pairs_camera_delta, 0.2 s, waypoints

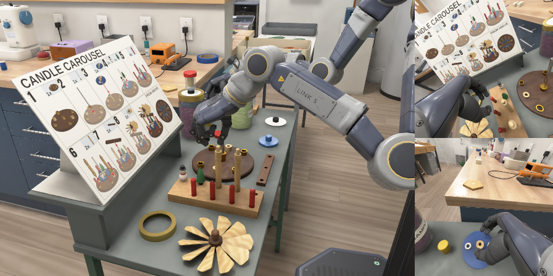R 26 -145 1379, -27 96 11, -77 -28 57, 40, tips 15 19 124, 23 74 125, 6 74 125, -10 40 66, -22 40 59. L 14 4 813, 5 81 58, 98 7 -18, 19, tips 15 -30 124, 24 -64 125, 6 -64 125, -10 -40 66, -22 -39 59. Base. Camera 1380, -2 -88 -47

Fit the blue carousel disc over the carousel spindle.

R: position x=+0 y=+1 z=+0 rotation rx=+0.2 ry=+0.0 rz=+0.1 grip=-1 thumb thumb_x=+0 thumb_y=+1 thumb_z=+0 index index_x=+0 index_y=+0 index_z=+0 middle middle_x=+0 middle_y=+0 middle_z=+0 ring ring_x=+0 ring_y=+0 ring_z=+0 little little_x=+0 little_y=-1 little_z=+1 | L: position x=+0 y=+0 z=+0 grip=+1 thumb thumb_x=+0 thumb_y=+0 thumb_z=+0 index index_x=+0 index_y=+0 index_z=+0 middle middle_x=+0 middle_y=+0 middle_z=+0 ring ring_x=+0 ring_y=+0 ring_z=+0 little little_x=+0 little_y=+0 little_z=+0 | base forward=+0 left=+0 turn_left=+0.0
